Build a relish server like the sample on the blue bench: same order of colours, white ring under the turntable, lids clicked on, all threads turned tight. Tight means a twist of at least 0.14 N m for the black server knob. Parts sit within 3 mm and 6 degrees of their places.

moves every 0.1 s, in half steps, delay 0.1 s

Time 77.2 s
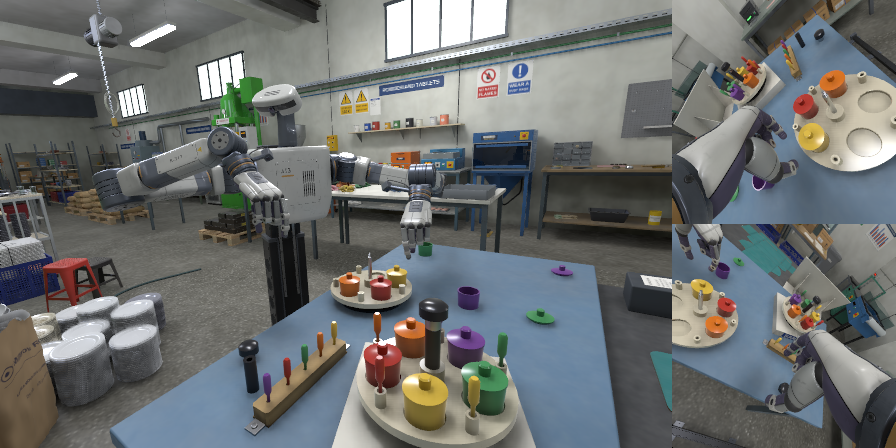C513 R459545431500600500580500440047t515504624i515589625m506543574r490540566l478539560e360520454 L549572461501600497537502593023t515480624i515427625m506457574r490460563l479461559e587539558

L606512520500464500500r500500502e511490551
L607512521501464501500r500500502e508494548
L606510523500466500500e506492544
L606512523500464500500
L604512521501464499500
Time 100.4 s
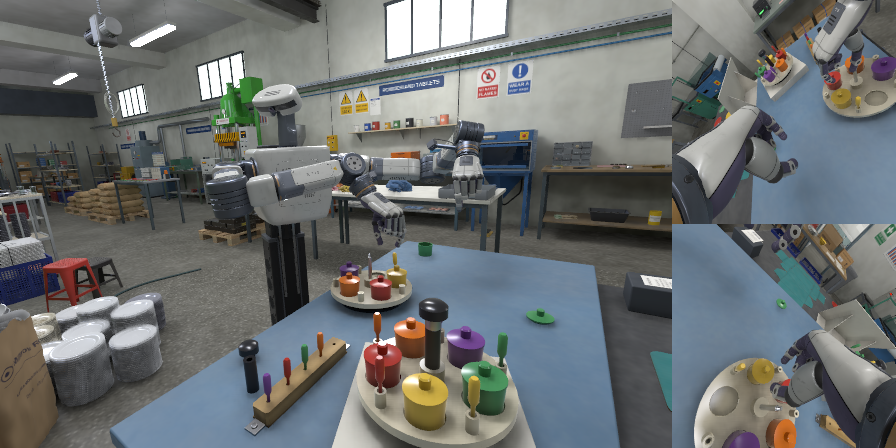C513 R530564459499600497585499447021t515522624i515571625m507543574r490541565l478539559e434526445 L584544475500600499537500593020t515478624i515428625m506457574r490460566l479461560e591527572

R442512406503500500500
R445512406
R445512406
R446510407e438502496
R443510404e442498498
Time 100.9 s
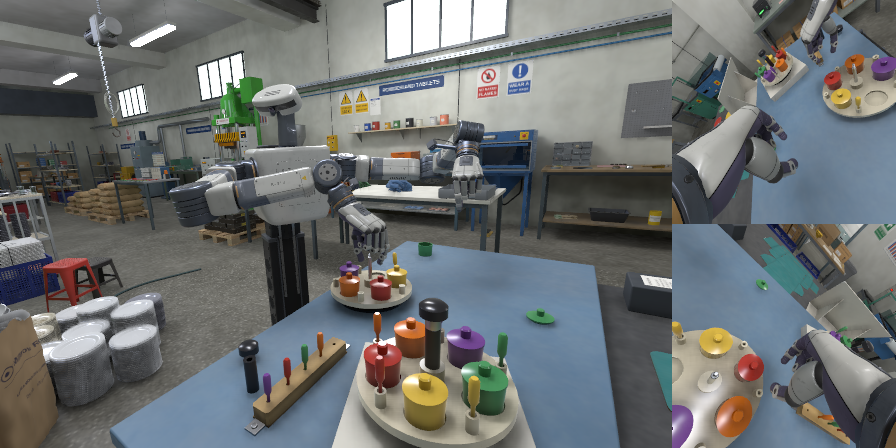C513 R515567434499600499585500448021t515522624i515571625m507543574r490540566l478539559e414529441 L584545475500600499537500593020t515478624i515428625m506457574r490460566l479461560e591527572

R445512406e445504501
R445512406501500499500e452506502
R445510406
R445510406
R445512406
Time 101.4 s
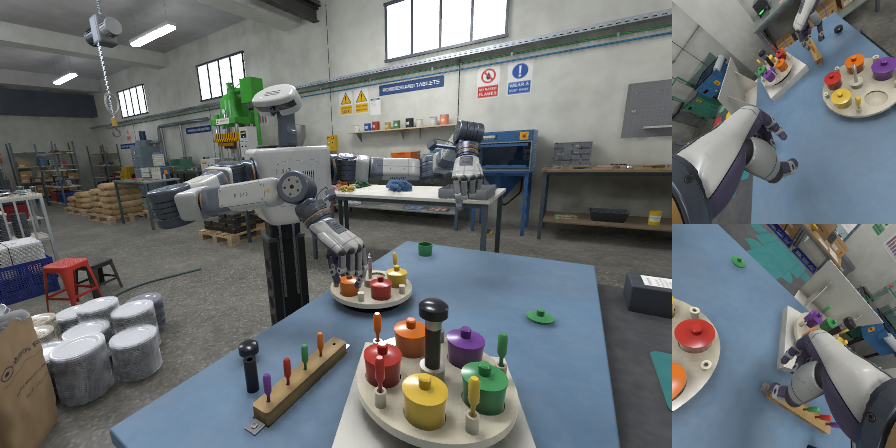C513 R500570408499600499585500448021t515522624i515571625m507543574r490540566l478539559e400529441 L584544475501600499537500593020t515478624i515428625m506457574r490460566l479461560e591527572

R448516409500500500500
R450520414
R464526437
R479528464
R492522486500500500500
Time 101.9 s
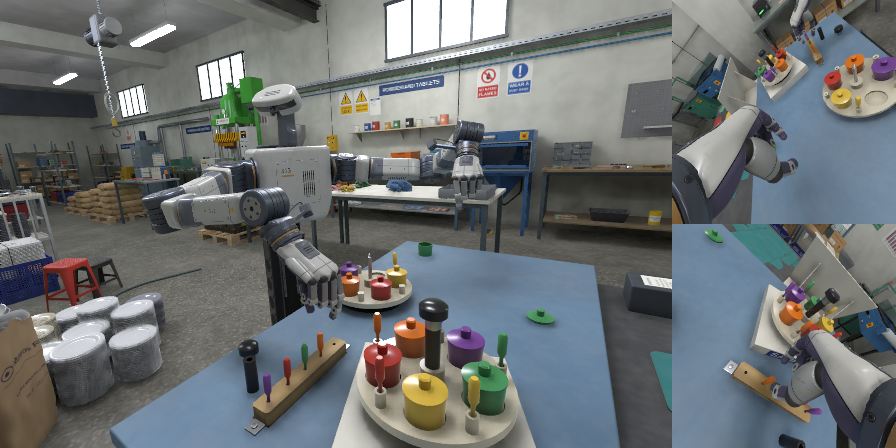C513 R488575388499600500585500448021t515522624i515571625m507543574r490540566l478539559e397532442 L583544475501600499537500593020t515478624i515428625m506457574r490460566l479461560e591527572

R497514497
R500506500
hold
hold
R500516500t500504500i500495500
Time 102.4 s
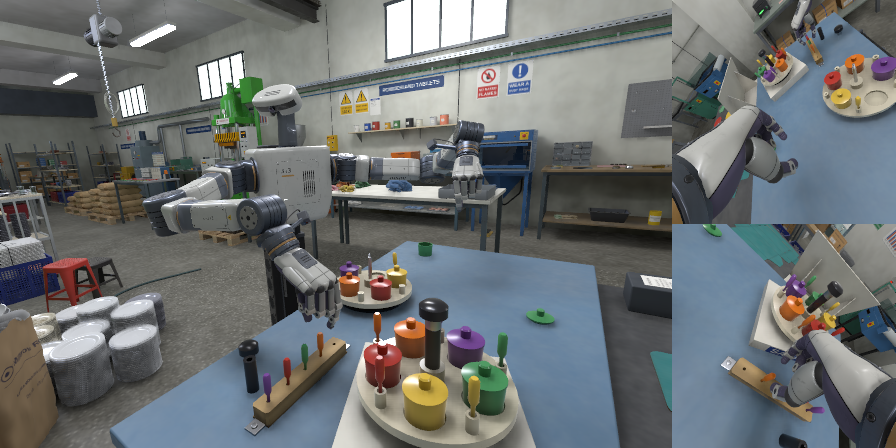C513 R487578387500600500585500448021t515522624i515571625m507543574r490540566l478539559e397534442 L584544475501600499537500593020t515478624i515428625m506457574r490460566l479461560e591527572

R500532503e499508501
R500540503t500504500i500495500e497510503
R500538500t500504500i500495500
R500528500i500495500
R500516500t500503500i500495500
